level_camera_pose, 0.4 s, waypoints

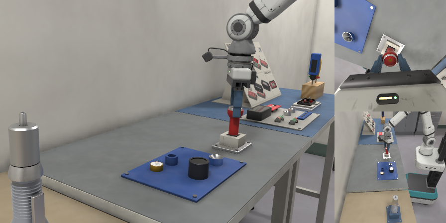R 196 216 955, -1 100 0, 4 0 100, 43. Camera 1121, 1 23 97, 100 -4 0
R549554489499600500504500600043

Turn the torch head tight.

R549554489499600500505500600053
